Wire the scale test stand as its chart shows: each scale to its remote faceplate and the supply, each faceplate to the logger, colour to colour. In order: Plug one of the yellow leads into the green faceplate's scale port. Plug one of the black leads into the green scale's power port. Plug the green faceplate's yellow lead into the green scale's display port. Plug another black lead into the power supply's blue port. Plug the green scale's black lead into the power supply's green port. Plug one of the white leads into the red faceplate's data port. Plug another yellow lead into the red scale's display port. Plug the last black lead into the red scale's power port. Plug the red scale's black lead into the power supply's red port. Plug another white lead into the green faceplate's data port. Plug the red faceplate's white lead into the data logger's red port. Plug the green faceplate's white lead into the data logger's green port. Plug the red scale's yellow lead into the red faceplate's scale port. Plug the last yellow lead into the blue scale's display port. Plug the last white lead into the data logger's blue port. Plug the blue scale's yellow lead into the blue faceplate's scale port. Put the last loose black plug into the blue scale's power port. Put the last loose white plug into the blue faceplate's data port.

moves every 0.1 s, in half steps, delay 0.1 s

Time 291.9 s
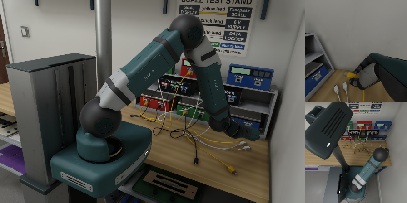C522 R608617460533561572591502458004t514533624i515560626m507545563e523510416

Rm500500501 B499500500
B493500500
R500498500 B481500501
B467500501
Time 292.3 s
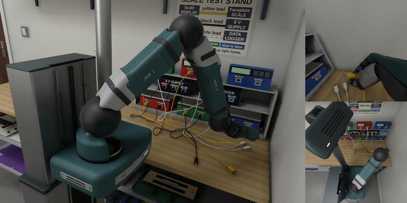C522 R607617461532561572590502457004t514533624i516560626m507545564e520510418

B456500502
B447500502
B441500502
B439500502
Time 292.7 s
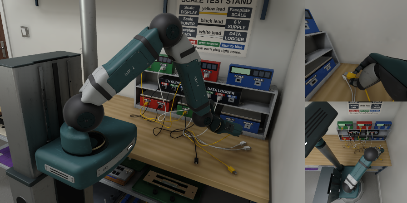C522 R588617471532561573591502458004t514533624i516560626m507545564e500510428

Rt502507499 B439500503
B444500503
B451500502
B461500501
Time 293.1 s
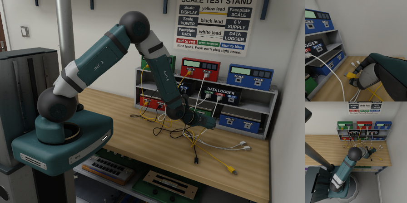C522 R565617483532561573591502459005t515533625i516560626m507545564e478510439

B473500501
B487500501
hold
hold
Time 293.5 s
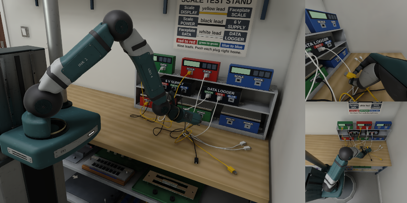C522 R555617488532561573591502459005t515533625i516560626m507545564e471510443

hold
hold
R514502496
R533506490498502501500
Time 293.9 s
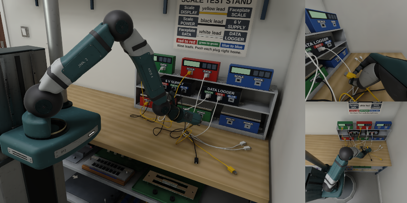C522 R556617488532561573591502459005t515533625i516560626m507545564e472511443

R559510482497504502500
R582514478495506503500
R598518478493506504500t503508498
R601518483495506503500t503510497i501491497
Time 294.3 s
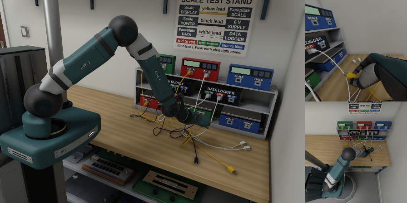C522 R571620485533564570589502455005t515533625i516560626m507545564e479518442

R597522504497502502500t503511497i501490497m500500499
R590524528497498502500t502512496i502488496
R579526549498496501500t502513496i502487496
R567524560499494498500t501515495i502485495
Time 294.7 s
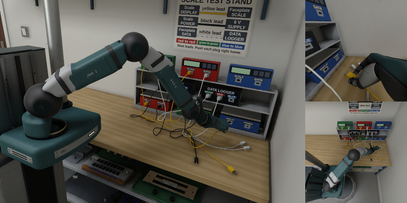C522 R591625488532567567589503455004t516534624i516560626m507545563e488533444

R551518560501494497500
R537514555502494499500
R524508549500494500500t502514495
R514504540
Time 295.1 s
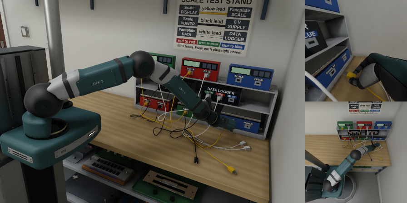C522 R601629501529567569591503459003t516534624i515560626m507545563e491546449

R509502527501496497500t502512496i502487496m500500499
R506500518t501507498i501492497
R503500510t501505499i501493498
R500500504m500500501
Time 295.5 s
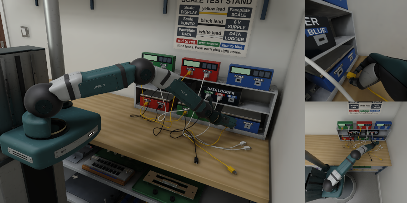C522 R603629507528566569592502461004t516534624i515561626m507545563e492550451

Rt501506498
hold
hold
hold
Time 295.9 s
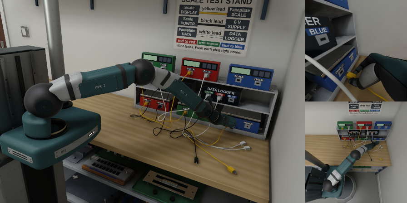C522 R603629507528566570592502461004t516534624i515561626m507545563e492550451

hold
R504500502498500501500
R506500506497498502500
R509502508496496500500
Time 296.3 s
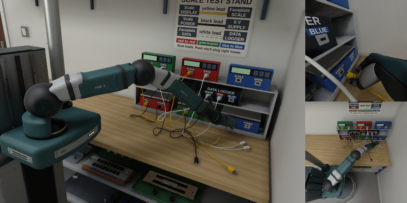C522 R604629508527567569592502462004t516534624i515561626m507545563e492551451

R510504510496496500500
R509502508
R508502507497498499500
R506500506
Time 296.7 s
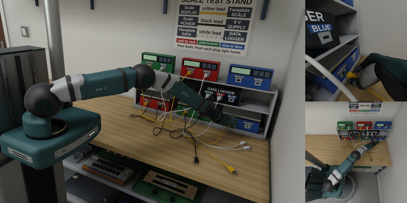C522 R606630510525569568593501464004t516534624i515561626m507545563e492555452

R503498505
R502500503
R503500505500500500500
R503500505
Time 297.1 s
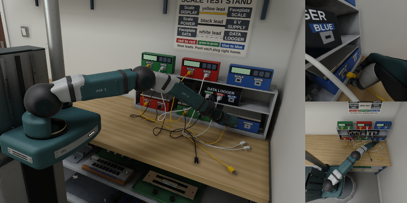C522 R607630511525569568593501464004t516534624i515561626m507545563e493557452

R503498505
R505498504
hold
R501500502t501508498i502491497
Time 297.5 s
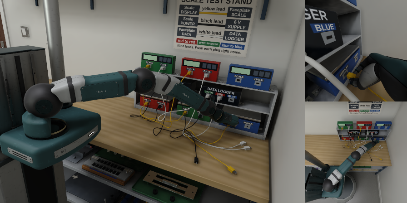C522 R607630512525569568593501464004t515534624i515561626m507545563e493559453

Rt501509498i501490497
Rt502511497i502488496
Rt502512497i502487496m500500499
R499500503t503516495i503483494
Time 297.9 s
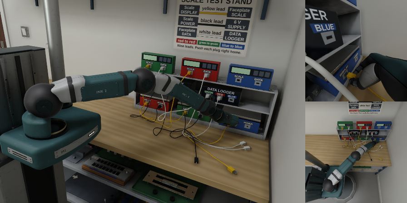C522 R607630512525569568593501464004t515534624i516560626m507545563e493559453

R498500504508504498500t504525490i505475489m499500500
R498502504517508497500t504527488i505473487
R499502505521510497500t504527488i505472487
R499500505521510497500
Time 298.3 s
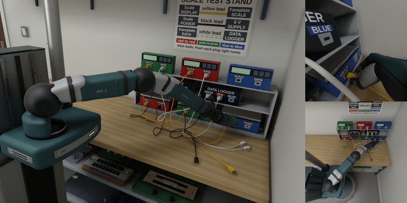C522 R607630512530562573592503460002t515535624i516560626m506545563e493558453

R499500505513506499500t504526489i505472487
Rm501500499
R501498509
R501500513
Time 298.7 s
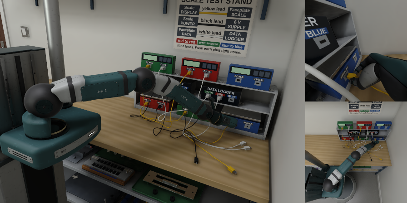C522 R607630513532558575590506458002t514536624i516560626m507545563e493559453

R502498515
R503498517501498497500
R502500520
R503500521t507526489
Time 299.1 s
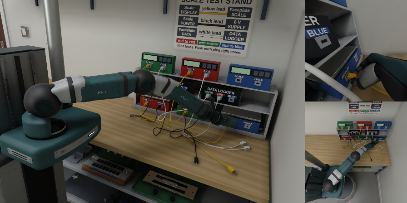C522 R608630514532557576591505458002t513536624i516560626m507545562e493561453

R501498518500498500500
hold
R500500516
hold
Rt506520492i504478491
R502500511t502507498i501492498
R502498508502500499500t500499500i500501500
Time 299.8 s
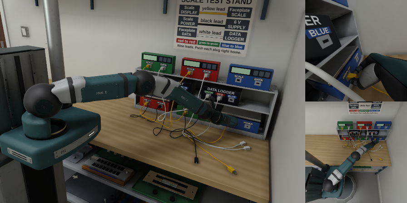C522 R608630514531558575591505458002t513536624i515560626m507545562e493561453

R501498506t500497500i500503500
R501500506t501495500i500505500
R500502500500500500500t502490500i500507499m500499505
R499500498t502493500m500499504
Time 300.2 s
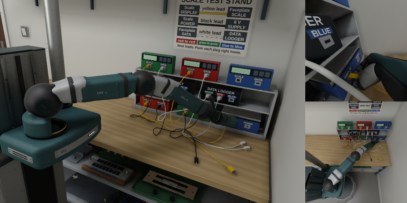C522 R608630516531557576591505458008t513532624i515565626m507545562e492562454

R498496492t502494501m499498508
R495494487i500501500m499499507
R490490478500502500500m499500506
R487486473500502500500m500500502
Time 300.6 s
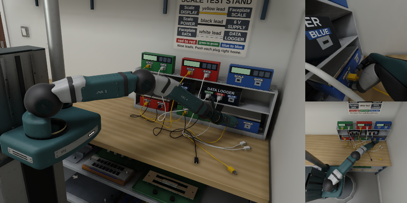C522 R608629513532557576590505458017t515524624i515570625m506543571e492557453

R488484463500504500500m500501502
R494484453500506500500
R505488444500508500500
R512494440498508501500t500498500i500501500m500500501
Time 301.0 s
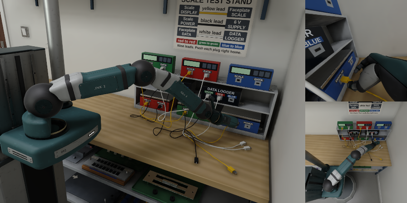C522 R606626504535557574589505454018t515524625i515570625m506543573e492549449

R517500446497506502500
R516508456494504501500
R515520459488500503500
R516530460482496506500
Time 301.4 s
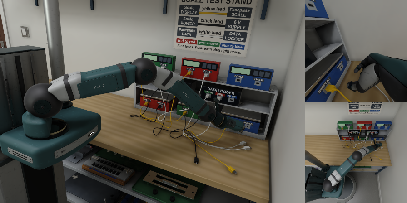C522 R609627493537560571587504451020t515522625i515571625m506543574e494549445

R516534460481496504500
R516532463483496503500
R512524472486496504500
R507514480492498502500
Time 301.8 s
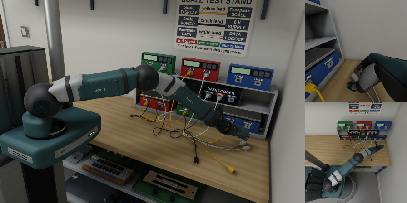C522 R613634485533570564588501453020t515522625i515571625m506543574e496555442

R503506489497500502500
R501502495498500501500
hold
R500500500
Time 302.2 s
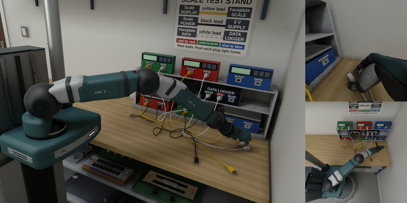C522 R613636483532572562589500454020t515522625i515571625m506543574e496556441

hold
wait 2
R505502501
R512508505
R517514506
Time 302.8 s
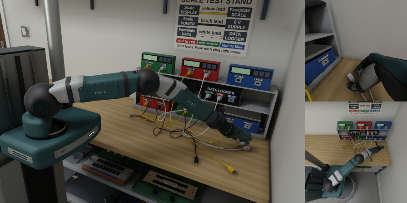C522 R614636483532572562589500454020t515522625i515571625m506543574e496558442

R518518508
R514520508
R508518507
R505514504499500498500
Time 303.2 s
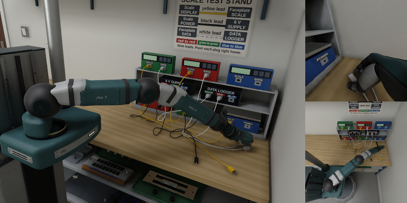C522 R617640485531572562589501454020t515522625i515571625m506543574e497568442

R503508501
R502504499500500500500
hold
hold
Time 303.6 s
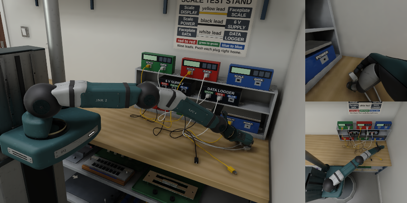C522 R618641486531572562589500455020t516522625i515571625m506543574e497570442

Rt499506500i500496500
hold
Rt499506500i500496500
Rt499506499i500496500
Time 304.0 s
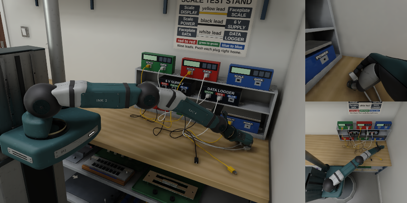C522 R618641486531572562589500455014t517526625i516568625m506543574e497570442

Rt499506499i500496500
Ri500495500
Rt499504500i500495500
Ri500495500
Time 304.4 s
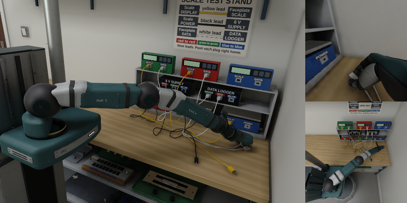C522 R618641486532572562589500455008t516531624i516564626m506543574e497570442

Rt499500500i500497499
Rt500506498i501493497m500500499
Rt500511496i501488496m500500497
Rt500513495i501488496
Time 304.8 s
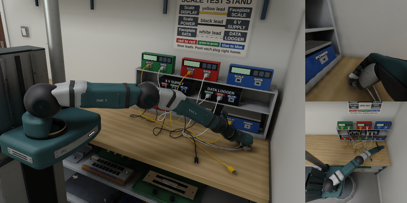C522 R618642486531572562589500455004t517533624i516560624m506543573e497570442

Rt500510497i501491498m500500497
Rt499505499i500496499m500500497
Rt499503499i500497499m500500497
Rt500505499i501496499m500500497
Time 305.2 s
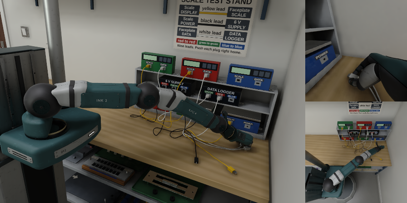C522 R618641486531572562589500455004t516533624i516560625m506544569e497570442

Rt500507498i501494498m500500497
Rt500509498i501493498m500500497
R499502503502500499500t500507498m500500497
R499502505505502497500m500500497
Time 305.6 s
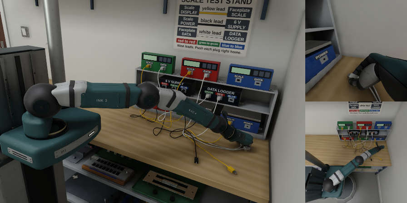C522 R618642486532572562589500454004t516534624i516560625m506544566e497570442

R496502514509504495500t500505499i501494499
R495502524517506490500t500504499i501496499m500501498
R495504531524508486500t499503499m500501499
R495506531528508484500i500497499m500501501
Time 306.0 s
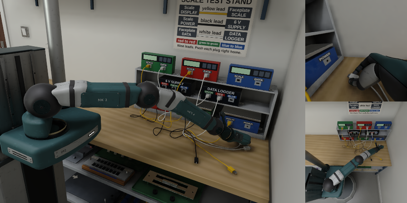C522 R617642490539561569587500451005t516533624i516561625m506545563e497570444

R495506524526506485500t500503499m500500502
R496504514521506488500
R497502506514504492500t500502500i500497499m500499502
R499502503507502496500
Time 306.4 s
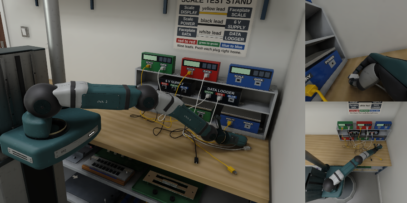C522 R617642494547546575585500447005t516533624i515561625m506544565e496573445

Rm500500502
R500500500m500500502
Rt500503499
Rt500502500i500498500
Rt500501500i500499500m500500499
R499500498t500498500i500501500
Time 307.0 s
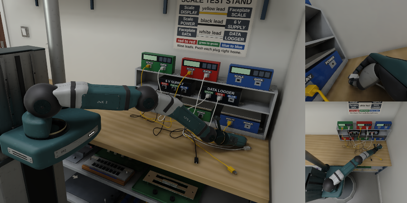C522 R617642494547545576585500447005t516533624i515561625m507544567e496574445

R496500493
R494500490
hold
hold
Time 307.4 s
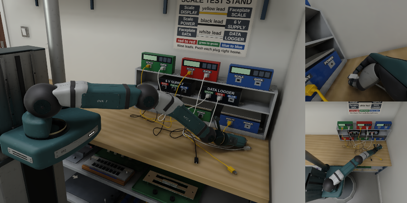C522 R616642493547545575585500447007t516531624i516562625m507544566e496572445

Rt499501500i500499500m500500506
Rt499504500i500496500m500500508
hold
R499500498t499502500i500498500
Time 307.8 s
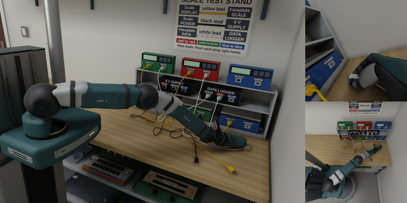C522 R616642493547545575585500447005t516532624i515561626m507543573e496572445

Rt500504499i501496499
Rt500509497i501491497m500500497
R500500500t501514496i503486495
Rt500510497i501490496m500500497
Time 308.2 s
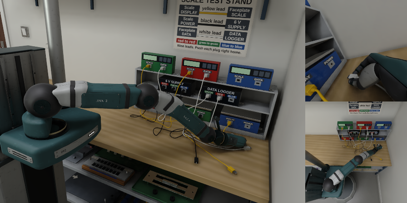C522 R616642493547545575585500447003t516533624i516560625m507544572e496572445

Rt500505498i501495498m500500497
Rt500504499m500500497
Rm500500497
Rm500500497
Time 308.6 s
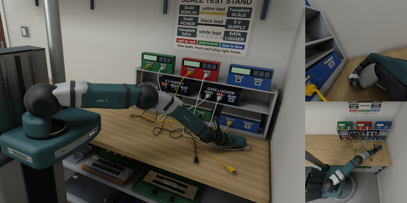C522 R616642493547545575585500447004t516533624i516560625m507544569e496572445

R500494500m500500497
R500486500
R496466500m500501498
R490444499
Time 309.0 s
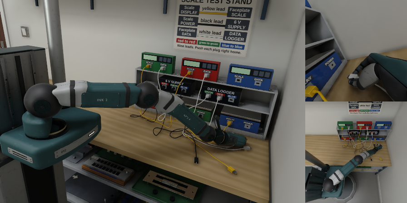C522 R616639493547545575585500447005t516533624i516560625m507544566e496568445

R482424501i500496499
R474412503499498503500t500506498i500495499
R469406514t501507498i501494498m500500499
R464404526499496503500t501508497i501492497m500500498
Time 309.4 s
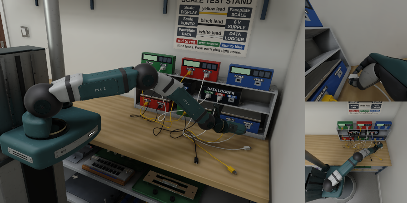C522 R611620493546546576585501448005t515533624i516560625m507545565e493547445

R463410535499494503500t501509497i502490497
R465418543500492500500t501511497i502489497
R474434547500492500500t501512496i502488496
R482452549501492502500t501509498i501491497
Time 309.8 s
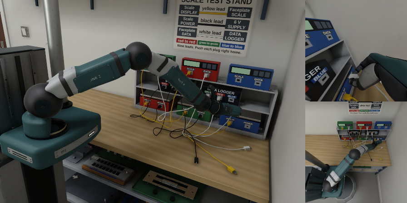C522 R603603502542546578588501452004t516534624i516560625m507545563e487533447

R492470546500494500500t500505499i500495498
R499482542500494500500t501504499
R501492534i501496499m500500501
R502494520500498500500
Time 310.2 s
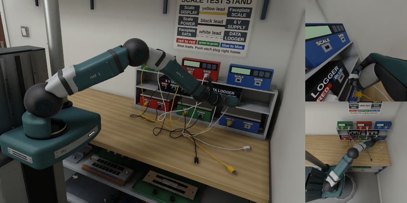C522 R603598511539546580589501455005t516533624i516560625m507545563e485533450

R502496511500498500500
hold
hold
hold
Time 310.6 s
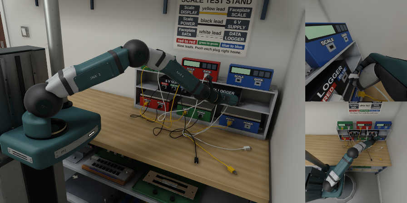C522 R603598512538546580590501456005t516533624i516560625m507545564e486533450

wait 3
R502500503497498499500
R504500507494498501500
R503500510492496502500
R503498510494496501500
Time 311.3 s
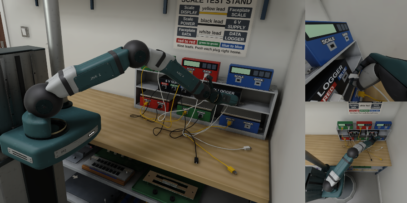C522 R604598513537549579590501457005t516533624i516560625m507545564e486534451

R504498507
R505500504
R503500505
R503498505
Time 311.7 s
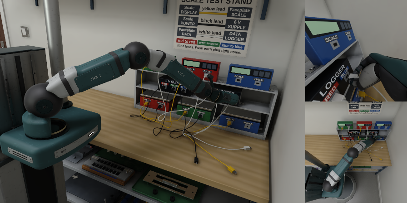C522 R604598515536551578591500458005t516533624i516560625m507545564e486536451

R503500505
R503500505
R503500505498500501500
Rt501507498i500493498
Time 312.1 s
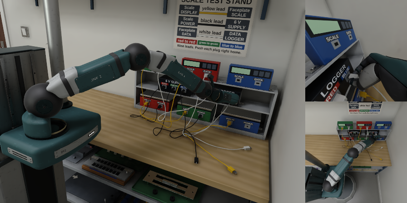C522 R605598516536551579591500459005t516533624i516560625m507545564e487537452

R502498503500500500500t502508498i501491497
Rt501509498i501490497m500500499
R499500503t502511497i502489497
Rt502512496i502488496
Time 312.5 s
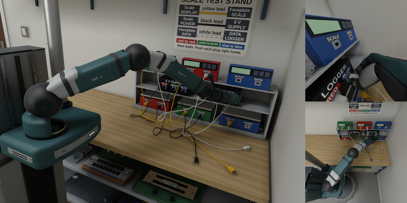C522 R605598516535551578591501459004t515533624i516560625m507545563e487537452

Rt502513496i502487496
hold
Rt502512496
R500500504502500499500t502517494i503482493
